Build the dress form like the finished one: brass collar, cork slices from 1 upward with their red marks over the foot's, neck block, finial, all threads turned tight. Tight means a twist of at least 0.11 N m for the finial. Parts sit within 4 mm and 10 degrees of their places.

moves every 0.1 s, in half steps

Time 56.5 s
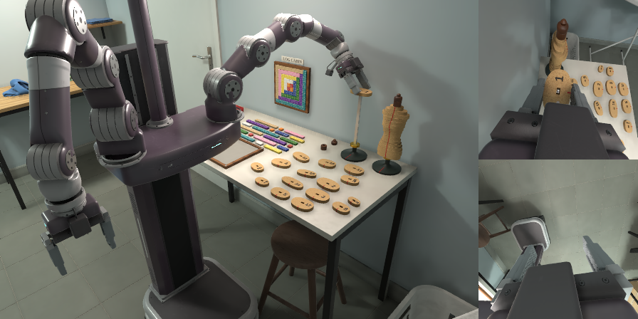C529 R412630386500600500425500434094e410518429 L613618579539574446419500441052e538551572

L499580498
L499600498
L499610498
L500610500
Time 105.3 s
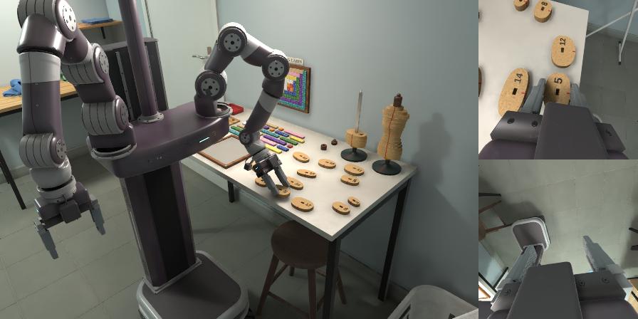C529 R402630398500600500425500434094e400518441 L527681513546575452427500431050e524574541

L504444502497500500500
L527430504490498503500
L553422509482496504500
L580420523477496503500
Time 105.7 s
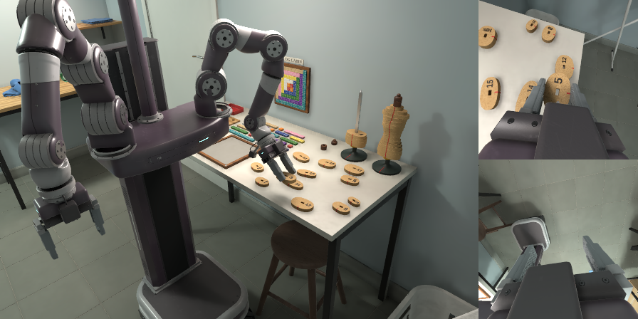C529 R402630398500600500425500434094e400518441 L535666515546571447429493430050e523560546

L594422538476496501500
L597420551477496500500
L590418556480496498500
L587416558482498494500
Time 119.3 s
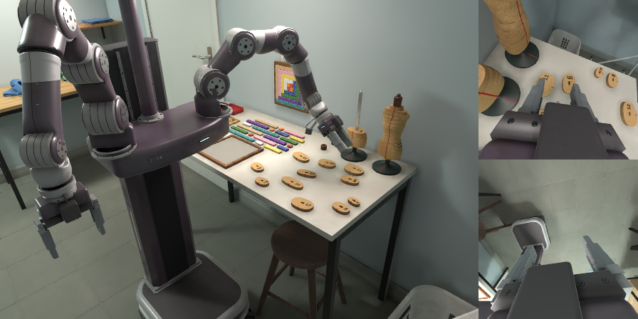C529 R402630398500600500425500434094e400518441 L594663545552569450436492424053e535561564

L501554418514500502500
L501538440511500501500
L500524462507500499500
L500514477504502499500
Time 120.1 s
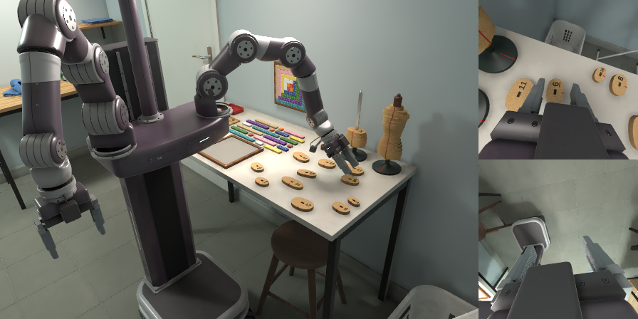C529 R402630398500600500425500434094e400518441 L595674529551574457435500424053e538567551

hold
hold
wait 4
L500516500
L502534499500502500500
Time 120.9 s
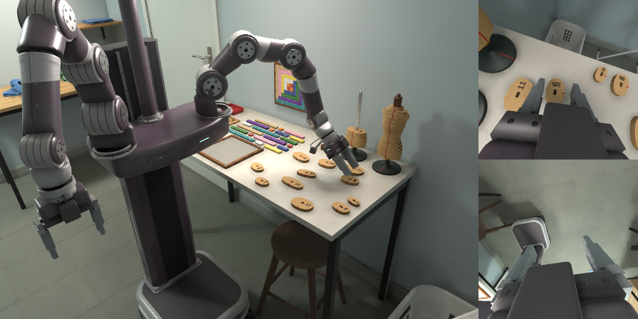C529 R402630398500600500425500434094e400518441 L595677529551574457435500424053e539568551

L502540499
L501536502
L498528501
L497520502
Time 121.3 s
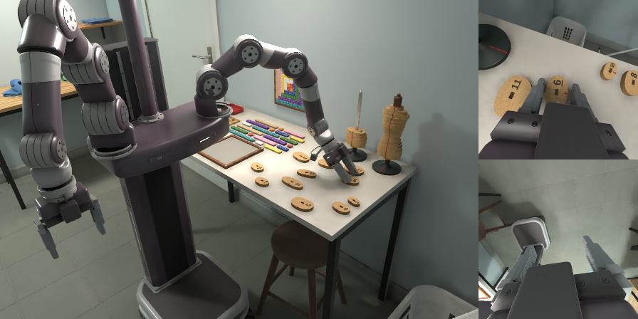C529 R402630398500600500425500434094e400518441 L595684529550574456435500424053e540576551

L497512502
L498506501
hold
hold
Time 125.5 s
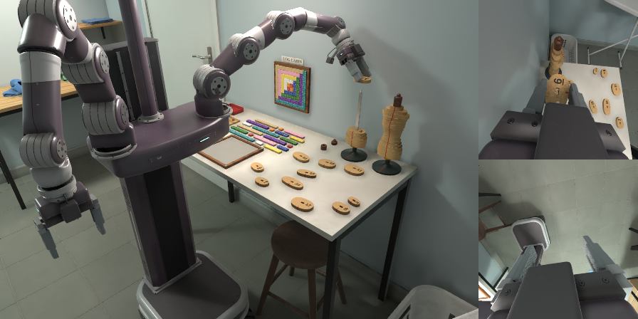C529 R402630398500600500425500434094e400518441 L613604579539574445419500442044e532548577

hold
hold
hold
L500506500
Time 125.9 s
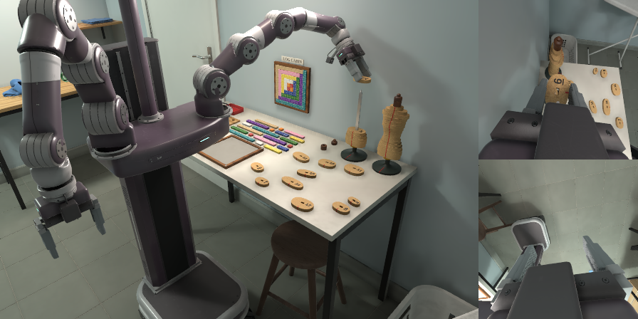C529 R402630398500600500425500434094e400518441 L613604579539574445419500442044e531548576

L498512501
L498514501
L497512500
L497512500
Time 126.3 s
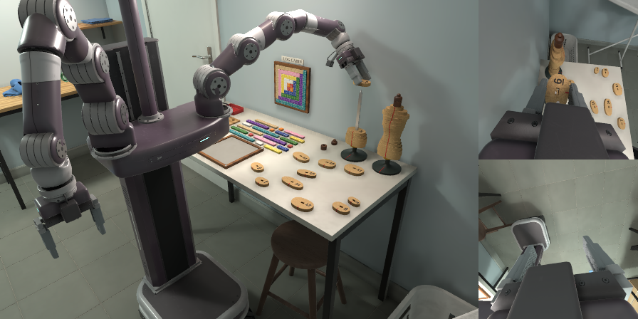C529 R402630398500600500425500434094e400518441 L613607579539574445419500442044e532549577

L497510500
L497512500
L497512500
L497512500
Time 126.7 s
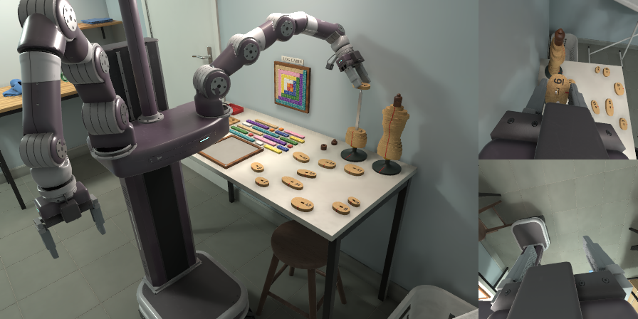C529 R402630398500600500425500434094e400518441 L613610579539574445419500442044e532550577

L497512500
L499512498
L500512500
L498512501
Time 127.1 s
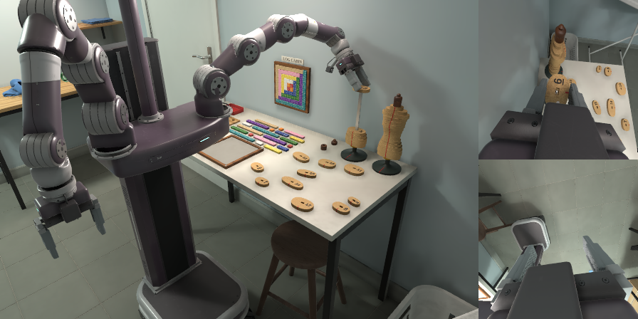C529 R402630398500600500425500434094e400518441 L613613579539574445419500442044e533551577

L497512500
L497510500
L497506500
L497502500
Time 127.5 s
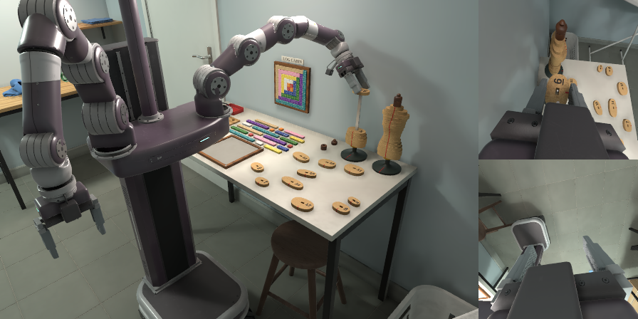C529 R402630398500600500425500434094e400518441 L613616579539574445419500442044e533552578

hold
L497498500
hold
L497502500
L497520500
L497544500
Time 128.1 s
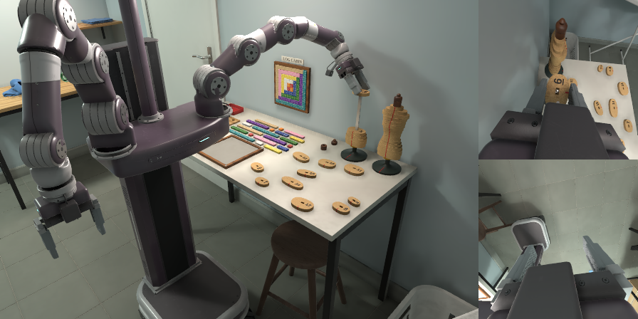C529 R402630398500600500425500434094e400518441 L613618579539574445418500442044e533553578

L497570500
L497590500
L497602500
L497604500
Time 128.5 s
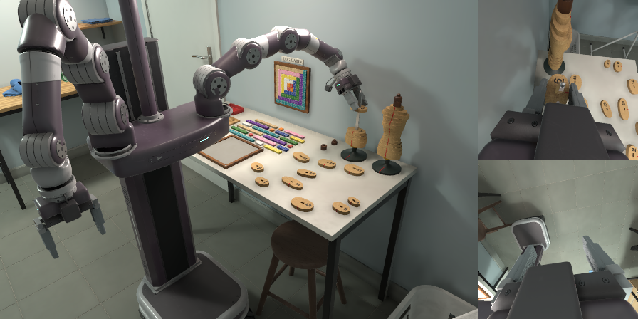C529 R402630398500600500425500434094e400518441 L613636579538574445418500442044e536563579

L497590500502498499500
L497572500
L497550500
L497534500
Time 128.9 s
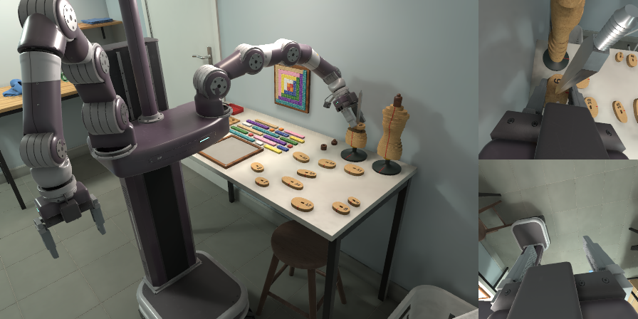C529 R402630398500600500425500434094e400518441 L613652578539574446419500442044e538574580

L497518500
L499508498
hold
L497500500
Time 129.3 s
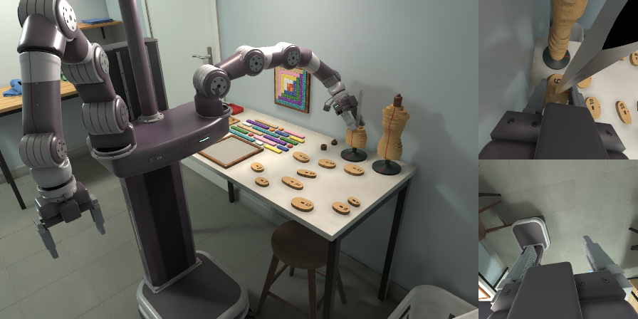C529 R402630398500600500425500434094e400518441 L613655578539574446419500442044e539576580

hold
hold
L499500498500500500510
L499500498500500500509
hold
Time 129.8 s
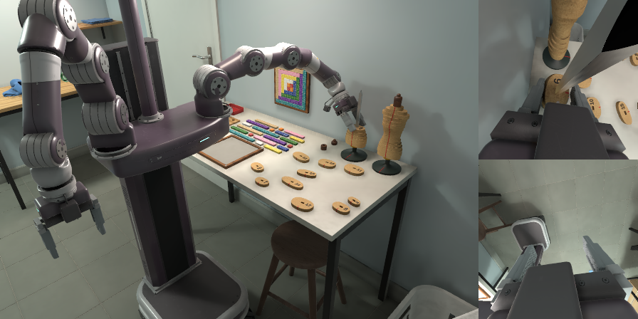C529 R402630398500600500425500434094e400518441 L613656578539574446419500442053e539577580

hold
L492488506
L482470519
L465454533
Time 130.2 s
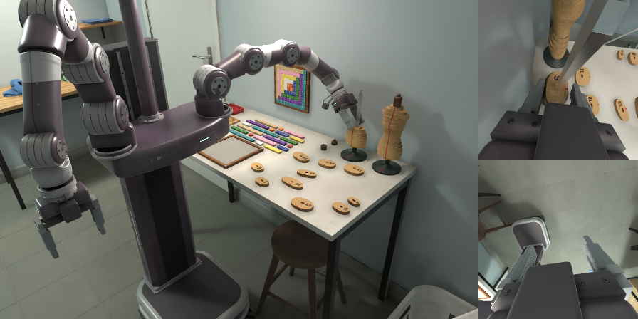C529 R402630398500600500425500434094e400518441 L611652581539574446419500442053e538574581

L440442543498502497500
L414456527493502495496
L393486498490502490500
L388512469490502490500
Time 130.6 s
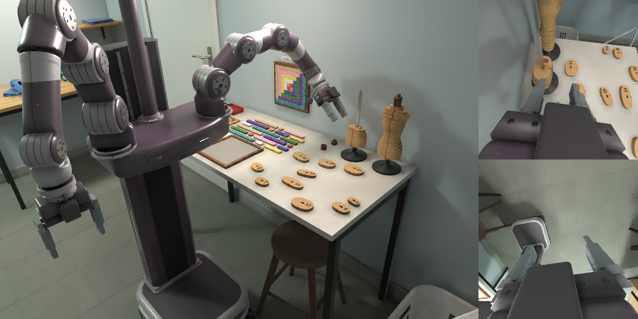C529 R402630398500600500425500434094e400518441 L592646584543569442419502442049e529560586

L393520452491502492500
L398524443492500493500
Re500498500 L397528438493500495500e461484493
L392532435496500498500
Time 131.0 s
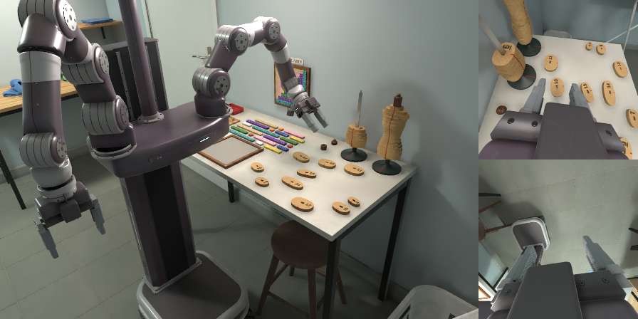C529 R402630398500600500425500434094e400518441 L574651573547564439419504441049e520553585

L391536433496498501500
L391538433497496502500
L392540435498496504500
L392542435501498504500
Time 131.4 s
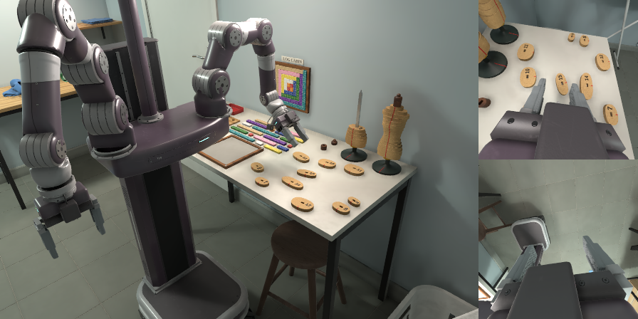C529 R402630398500600500425500434094e400518441 L551658559549563440421502439049e513554584

L391542436503498508500
L391542436506498508500
L392540438509498508500
L398538443509496508500
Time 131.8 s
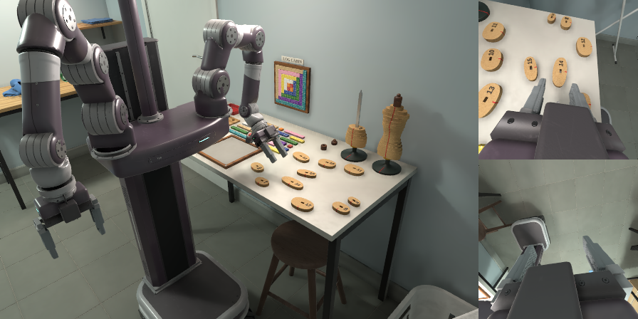C529 R402630398500600500425500434094e400518441 L529667545547567443422501437049e506559584

L410534451510496510500
L432526462509498508500
L453518473506498508500
L470512485
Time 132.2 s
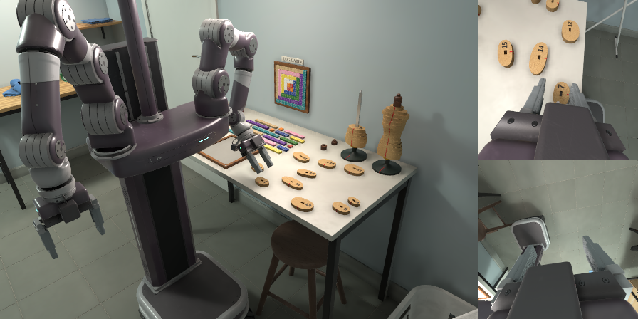C529 R402630398500600500425500434094e400518441 L513673536545573449424501435049e500565584

L481508489501500504500e488506494
L488504494
L493502498501500502500
L496502498
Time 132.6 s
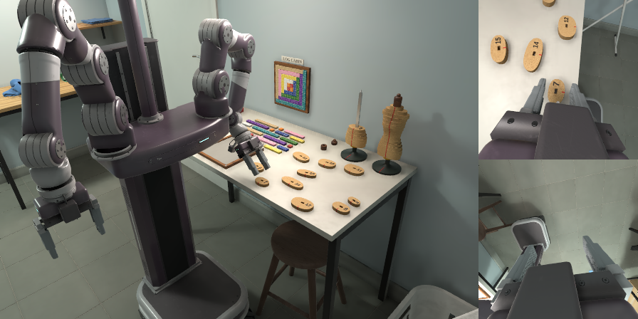C529 R402630398500600500425500434094e400518441 L511674535544574449424500435049e497566583

hold
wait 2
L500498500
L500500500
L500508497
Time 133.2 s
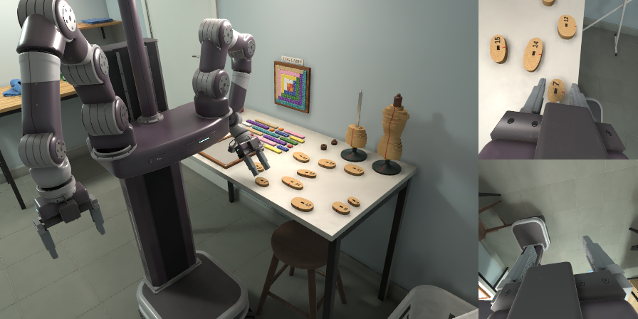C529 R402630398500600500425500434094e400518441 L511675534544574449424500435049e498566583

L501516494
Re500498500 L502522496e517528505
Re500496500 L500524497e516530508
L502522499
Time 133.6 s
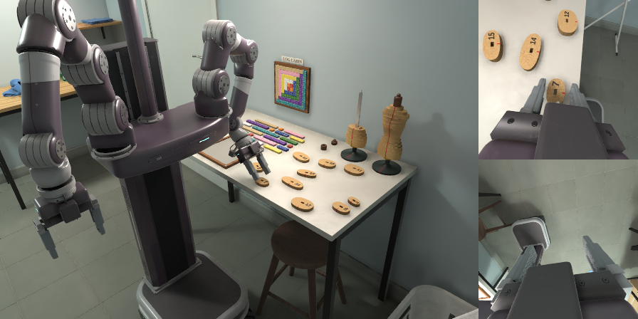C529 R402630398500600500425500434094e400518441 L511679534544574449424500435049e500571584

L500520500500502500500
L500518500
L498514501
L498512501
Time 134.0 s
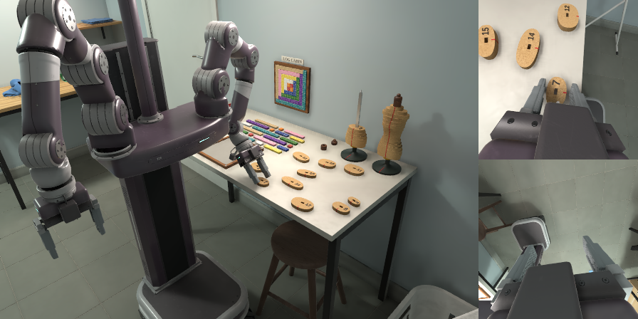C529 R402630398500600500425500434094e400518441 L511683533543574449424500435049e500575584

L500510500e508514507
L500508500e511512507
L500504500e508508507
L500502500
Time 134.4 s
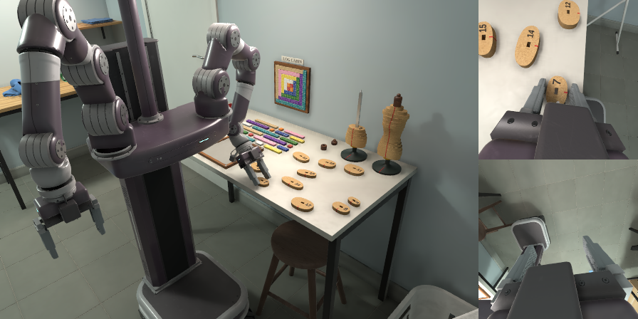C529 R402630398500600500425500434094e400518441 L511685533543574449424500435049e502578586

hold
hold
L500498500500500500481
hold
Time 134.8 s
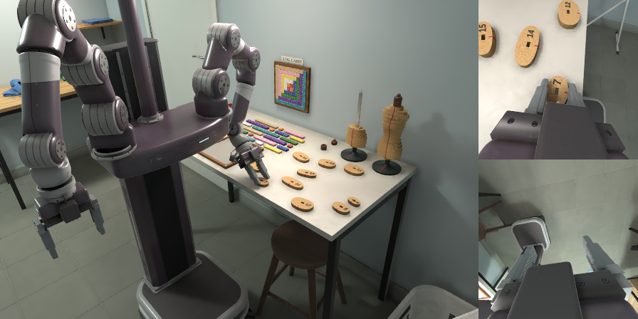C529 R402630398500600500425500434094e400518441 L511685533543574449424500435040e502578586

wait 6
L501500502
hold
hold
hold
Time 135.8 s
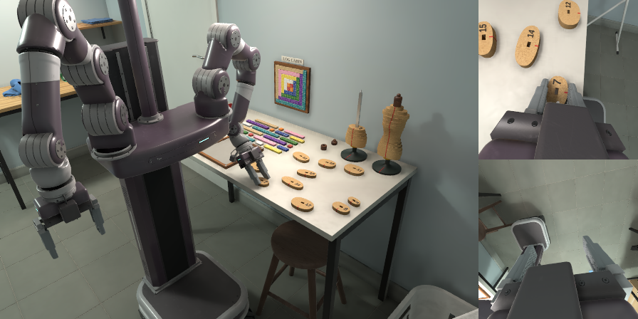C529 R402630398500600500425500434094e400518441 L511685534543574449424500435040e502578586

L500488500
L500474500
L500460500
L506448501499502498500
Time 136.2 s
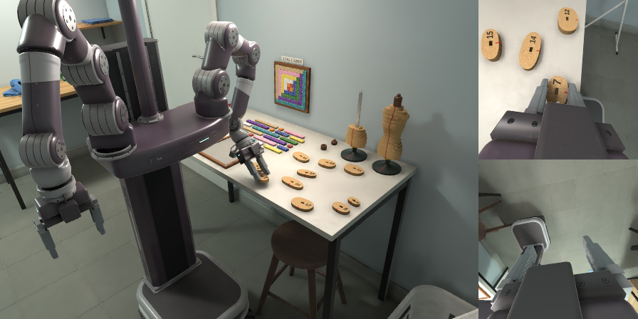C529 R402630398500600500425500434094e400518441 L512679534543574449424500435040e502573585

L530434509498514491500
L556424519496528482500
L578424525494540479500
L591428528494544479500
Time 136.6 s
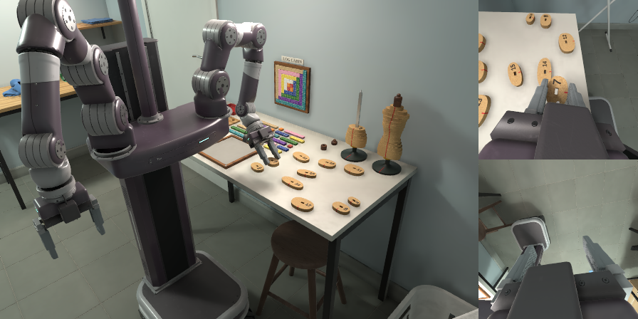C529 R402630398500600500425500434094e400518441 L524663538539569439412508453040e508557583

L598428530496536485500
L600426533497524490500
L601424537498508494500
L601422540498496497500
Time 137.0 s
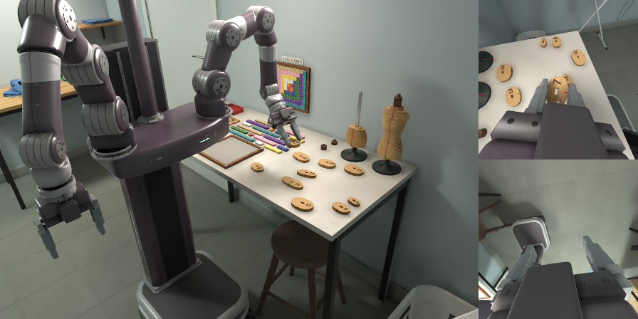C529 R402630398500600500425500434094e400518441 L542650545533566433407513466040e514543577

L599420541496490498500
L598420540494490499500
L599420541496492501500
L599420541497494502500
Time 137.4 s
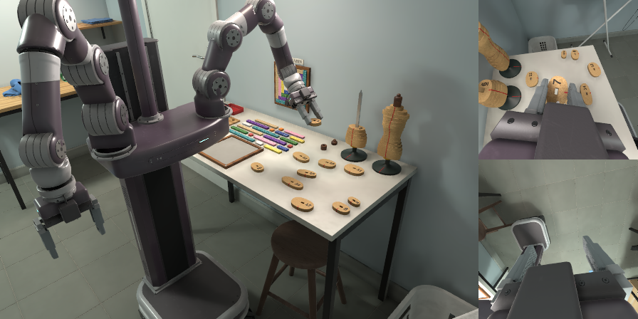C529 R402630398500600500425500434094e400518441 L566632555537565434409511460040e515535574

L599420541498492504500
L598422543498490504500
L596426541499490506500
L596430544501488507500
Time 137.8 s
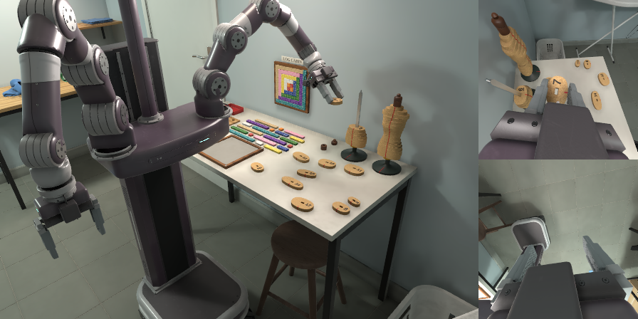C529 R402630398500600500425500434094e400518441 L587616565538567436411506454040e518533573

L595438542502486509500
L590446543503486508500
L586458541506486508500
L578466540506486508500
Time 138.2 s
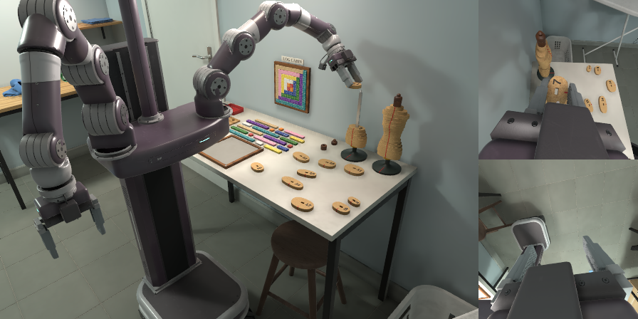C529 R402630398500600500425500434094e400518441 L605606574538572442416501446040e526540574

L556478529504488505500
L533488520502492503500
L516496510
L507496505500498500500
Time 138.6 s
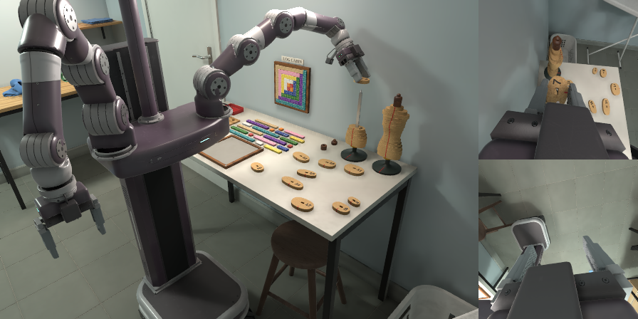C529 R402630398500600500425500434094e400518441 L612604578539574445418500442040e531547576

L504496502
L501496502502498499500
hold
L497498500
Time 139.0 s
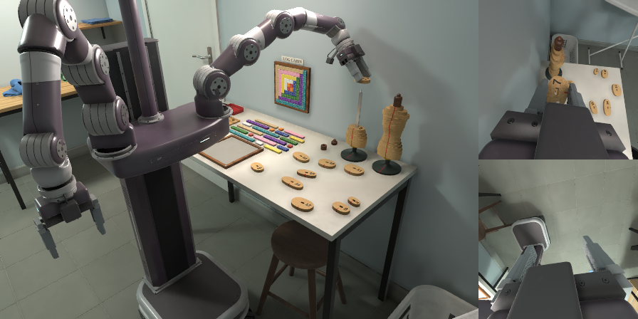C529 R402630398500600500425500434094e400518441 L613604579540574446419500441040e531547576

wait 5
L497496500
hold
hold
hold
L497504500
L497510500
L497512500
